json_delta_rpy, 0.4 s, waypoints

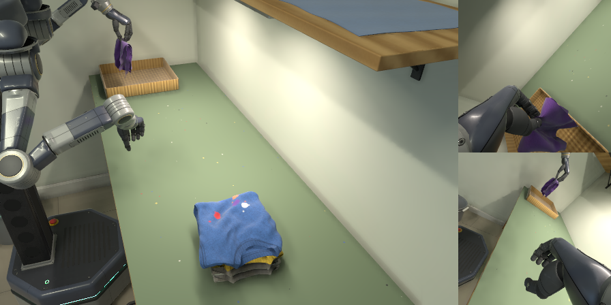R 342 -218 889, 3 10 -99, 21 97 11, 36, tips 14 21 124, 21 73 126, 4 73 125, -12 73 121, -28 75 109. L 397 431 1044, -1 1 -100, -98 19 1, 0, tips 13 -37 125, 17 -52 126, 5 -51 126, -13 -47 122, -28 -49 109. Base. Camera 336 -1324 1563, 26 79 -56, 95 -30 1

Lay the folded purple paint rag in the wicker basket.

{"right": {"position": {"x": 0.1, "y": -0.1, "z": -0.1}, "rotation": {"roll": 0.1, "pitch": 0.0, "yaw": 0.0}, "thumb": {"thumb_x": 0.2, "thumb_y": 0.0, "thumb_z": 0.0}, "index": {"index_x": -0.2, "index_y": 0.5, "index_z": -0.2}, "middle": {"middle_x": -0.2, "middle_y": -0.2, "middle_z": 0.2}, "ring": {"ring_x": -0.3, "ring_y": 0.5, "ring_z": 0.4}, "little": {"little_x": 0.5, "little_y": 0.3, "little_z": -0.1}}, "left": {"position": {"x": -11.7, "y": 103.4, "z": -15.7}, "rotation": {"roll": 0.0, "pitch": -0.7, "yaw": 18.3}, "thumb": {"thumb_x": 3.8, "thumb_y": -23.8, "thumb_z": -8.9}, "index": {"index_x": 1.9, "index_y": 14.9, "index_z": -6.0}, "middle": {"middle_x": 0.1, "middle_y": 6.9, "middle_z": -3.7}, "ring": {"ring_x": 0.0, "ring_y": -0.5, "ring_z": -0.1}, "little": {"little_x": 0.2, "little_y": -0.1, "little_z": 0.0}}, "base": {"forward": 0.0, "left": -0.1, "turn_left": 0.0}}
